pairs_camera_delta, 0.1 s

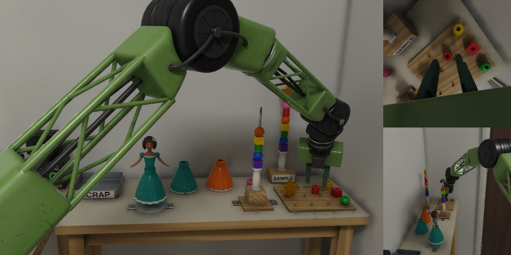R 354 157 1026, 12 81 58, 93 11 -34, 34. Base. Camera 465, 1 -96 -27

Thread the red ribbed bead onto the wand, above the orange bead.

position x=+0 y=+4 z=+2 | base forward=+0 left=+0 turn_left=+0.0
